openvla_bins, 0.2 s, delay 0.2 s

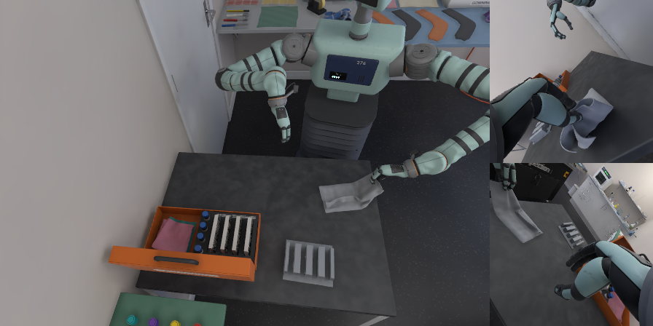R 144 -106 1045, 8 59 80, 16 79 -59, 36, tips 13 15 104, 18 63 105, 3 64 105. L 482 64 1053, -33 55 76, 94 20 27, 0, tips 12 -32 105, 16 -42 105, 2 -39 105. Base. Camera 1010, -8 -59 -80

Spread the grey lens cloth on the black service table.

128 128 128 128 128 128 113 128 128 128 128 128 128 128 128 128 140 135 139 128 112 140 0 128 128 128 128 128 128 128 128 128 128 128 128
